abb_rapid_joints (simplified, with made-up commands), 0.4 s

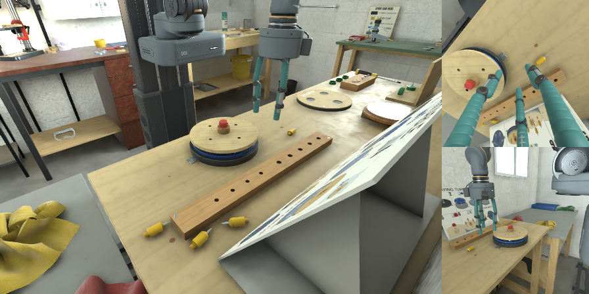R joints 13 -24 30 118 -17 37 3, 535 3 951, 0 -7 -100, -8 99 -7, 62. Torso joints 818. Base. Camera 911 -472 1213, -66 52 -54, 63 77 -3
MoveAbsJ [13.1,-23.5,30.2,118.2,-16.9,37.5,2.6], v10, fine, tool0;
g_MoveTo 61.7;
Set_torso [818.2];
Set_base [0.0,0.0,0.0];

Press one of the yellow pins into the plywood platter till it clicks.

MoveAbsJ [3.2,-21.5,39.2,108.8,-20.4,38.6,27.7], v300, fine, tool0;
Set_base [0.0,-0.2,0.0];
